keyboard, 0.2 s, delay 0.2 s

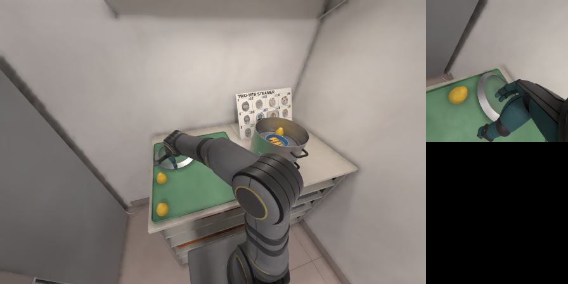R -182 486 432, 1 100 0, -51 1 86, 62, tips 12 2 105, 18 77 106, 4 76 105. Base. Camera 618, 0 65 76, 100 0 0

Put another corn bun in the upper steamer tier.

> a20 f12 s2 e1
